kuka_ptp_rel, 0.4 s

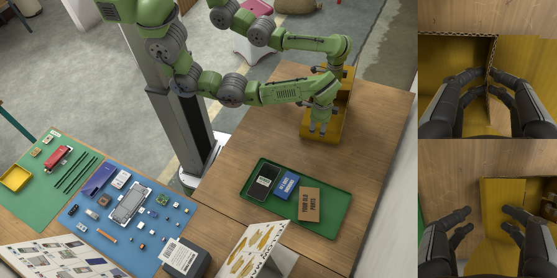R joints -5 10 55 43 62 -136 -30, 579 -110 113, 0 18 -98, 2 98 18, 53, tips 18 -35 147, 18 34 147, -18 33 147, -18 -35 146. L joints -9 11 49 38 41 -120 -40, 584 118 41, 2 0 -100, 0 100 0, 0, tips 19 5 146, 18 -9 145, -18 -7 142, -18 7 142. Torso joints 765. Base. Camera 636 -896 1128, -35 48 -80, 91 37 -17

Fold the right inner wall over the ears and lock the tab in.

R: PTP_REL {A1 -4.91, A2 2.62, A3 -8.65, A4 0.87, A5 -13.12, A6 7.65, A7 -2.75}
R: GRIP(56.8)
R: SET_index({index_x 0.0, index_y 2.3, index_z -0.1})
R: SET_middle({middle_x 0.0, middle_y 1.1, middle_z -0.3})
L: PTP_REL {A1 -0.02, A2 0.08, A3 -0.06, A4 -0.05, A5 -0.03, A6 0.03, A7 0.01}
L: GRIP(0.3)
